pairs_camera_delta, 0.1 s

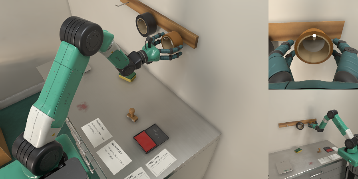R 166 -210 1052, 83 -43 36, 56 59 -58, 109, tips 18 -62 147, 18 63 147, -18 63 147, -18 -62 147. Camera 1002, -5 -68 -73

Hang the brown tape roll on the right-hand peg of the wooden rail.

position x=-10 y=+6 z=-5 grip=+17 thumb thumb_x=+0 thumb_y=-10 thumb_z=+1 index index_x=+0 index_y=+11 index_z=+0 middle middle_x=+0 middle_y=+11 middle_z=+0 ring ring_x=+0 ring_y=-12 ring_z=+0
